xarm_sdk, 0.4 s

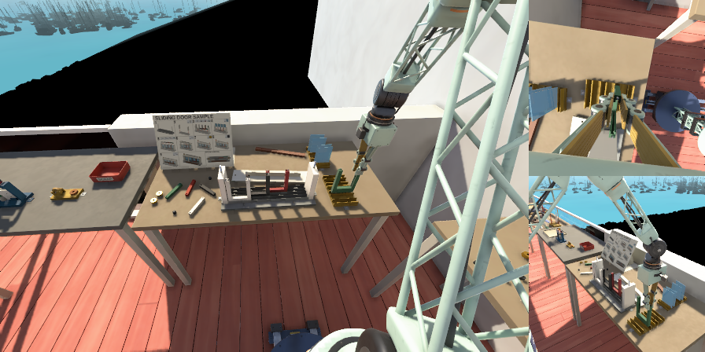R 713 -263 178, 0 -1 -100, -100 0 0, 15. Base. Camera 62 205 782, 72 -5 -69, -7 -100 0
arm.set_servo_cartesian([713.3, -263.3, 178.4, -179.9, -0.4, -89.9])
arm.set_gripper_position(73)
base.move(0.0, 0.0, 0.0)

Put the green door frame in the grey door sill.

arm.set_servo_cartesian([716.3, -251.5, 269.0, -180.0, -0.3, -89.9])
arm.set_gripper_position(2)
